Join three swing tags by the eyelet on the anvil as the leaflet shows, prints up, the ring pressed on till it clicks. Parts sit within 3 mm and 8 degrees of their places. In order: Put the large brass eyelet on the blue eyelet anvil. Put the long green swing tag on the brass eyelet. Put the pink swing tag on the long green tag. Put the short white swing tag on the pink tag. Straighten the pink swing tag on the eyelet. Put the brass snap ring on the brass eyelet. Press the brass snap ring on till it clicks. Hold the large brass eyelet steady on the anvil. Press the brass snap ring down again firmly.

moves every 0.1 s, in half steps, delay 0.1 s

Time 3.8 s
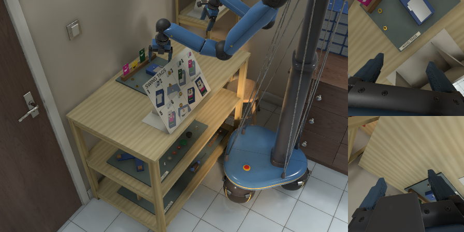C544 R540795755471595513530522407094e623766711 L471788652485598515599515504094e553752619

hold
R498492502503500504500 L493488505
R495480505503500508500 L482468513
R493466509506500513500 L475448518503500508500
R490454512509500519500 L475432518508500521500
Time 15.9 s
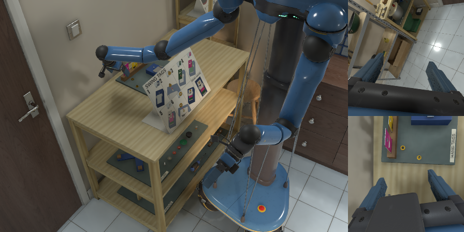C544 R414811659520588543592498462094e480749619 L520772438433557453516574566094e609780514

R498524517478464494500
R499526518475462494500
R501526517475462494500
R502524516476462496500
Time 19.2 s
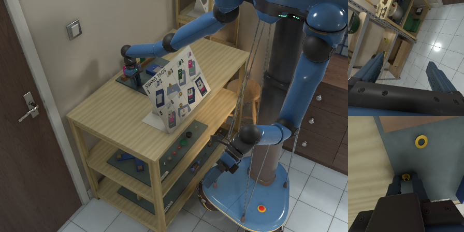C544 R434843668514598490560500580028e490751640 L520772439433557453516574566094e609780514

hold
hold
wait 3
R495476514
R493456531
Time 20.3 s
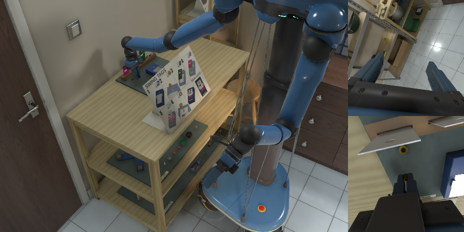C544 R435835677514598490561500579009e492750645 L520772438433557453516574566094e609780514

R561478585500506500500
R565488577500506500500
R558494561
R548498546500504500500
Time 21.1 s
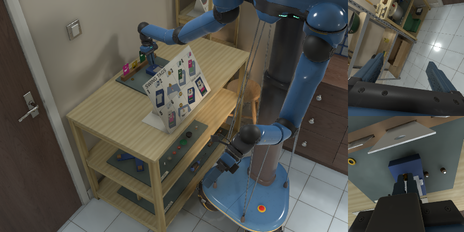C544 R456830705512599488567500575009e502752656 L520772439433557453516574566094e609780514

hold
hold
R509506495
R515512491
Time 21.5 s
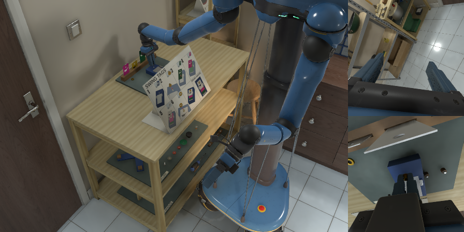C544 R456831704513599489567500575009e503752656 L520772439433557453516574566094e609780514

R514514492
R505514496
R500514500
R500512500500500500517
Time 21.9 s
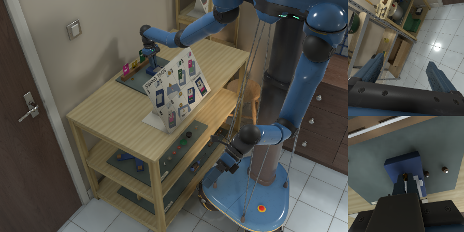C544 R459834703513599489567500575009e505755654 L520772439433557453516574566094e609780514

hold
R500502500
hold
hold
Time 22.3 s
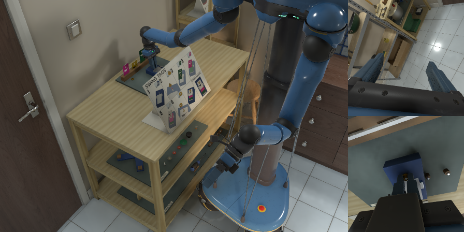C544 R458835703513599489567500575017e504754655 L520772439433557453516574566094e609780514

hold
hold
hold
R495482509
R486462521504500502500
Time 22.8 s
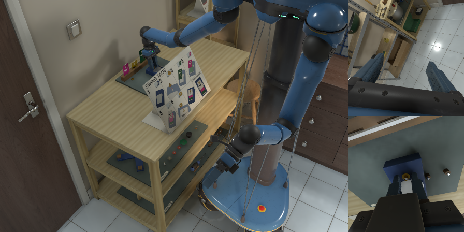C544 R458835703513599488567500575026e504754655 L520772439433557453516574566094e609780514

R481442535509498508500
R482432545512494516507
R474430551517492522500
R467434549518492524530
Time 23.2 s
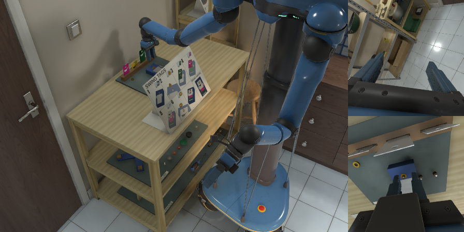C544 R454822712504600496564500576026e505754655 L520772439433557453516574566094e609780514

R456446542518494524500
R449462532519494521520
R455476520515494516500
R467484513509496511500
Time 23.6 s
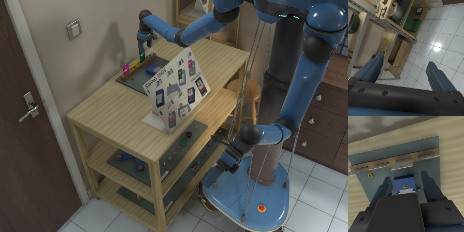C544 R444812720488599510560500580066e506755655 L520772439433557453516574566094e609780514

R485492507505498506500
hold
R502500499
hold
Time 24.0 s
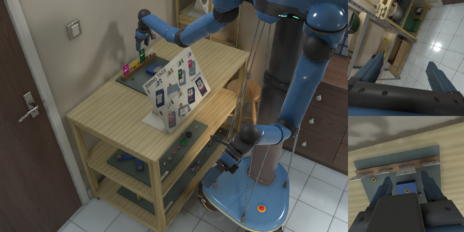C544 R441810721484598513559500580066e505755655 L520772439433557453516574566094e609780514

R500502500500500500494
R502514499500500503500
R503524498501500504500
R503526498
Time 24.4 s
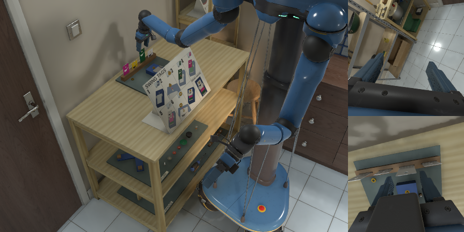C544 R441812720482598513559500580060e506755655 L520772439433557453516574566094e609780514

R503520500
hold
R500502500
R500500500501502502488
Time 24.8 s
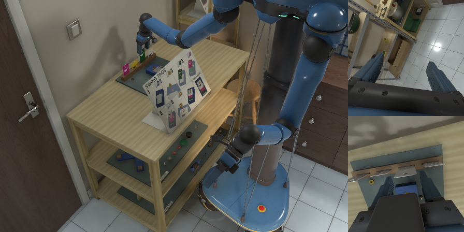C544 R442816720482597513559500581060e507756654 L520772439433557453516574566094e609780514

R500500500
R500500500500500500500
hold
hold
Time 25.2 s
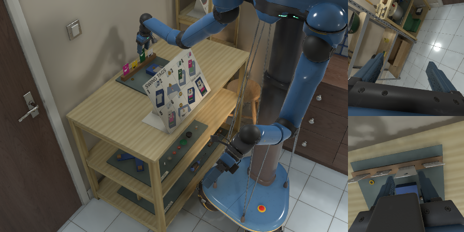C544 R442816720481597513560500580049e507757654 L520772439433557453516574566094e609780514

hold
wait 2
R502488499
R502474499
R500464500
